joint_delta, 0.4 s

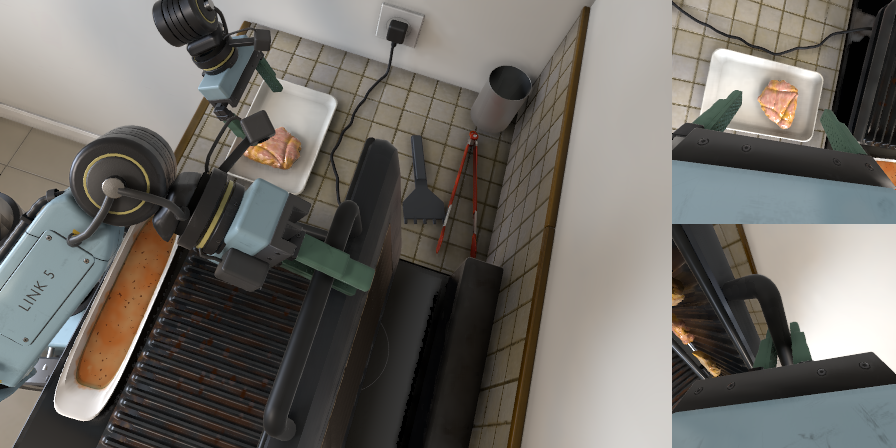R joints 75 29 -52 87 15 -79 -37, 691 -246 435, 90 -24 -36, 35 -10 93, 18. L joints 97 32 -125 96 58 -41 70, 558 147 118, 51 -14 -85, -27 -96 0, 110. Torso joints 451. Camera 646 -389 883, 6 40 -92, 100 4 8

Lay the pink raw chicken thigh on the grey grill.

R506487496447480553497483 L500500500499501501499500
